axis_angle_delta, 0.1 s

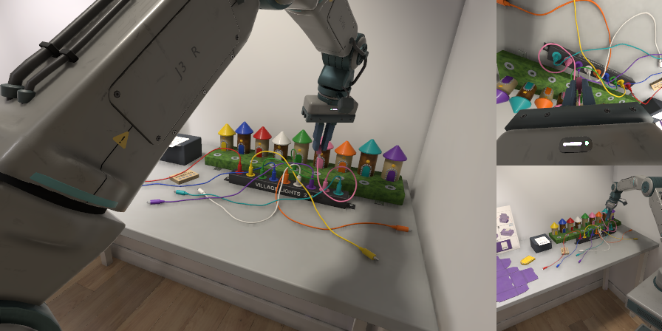R 684 -231 1013, 22 8 -97, -33 94 0, 11. Base. Camera -2 -196 1228, 90 19 -38, 22 -98 3

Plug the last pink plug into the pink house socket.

position: 6.5 -0.3 -0.8; rotation: 0.31 -0.94 -0.16 16.0; gripper: 0.0
base: 0.0 0.0 0.0
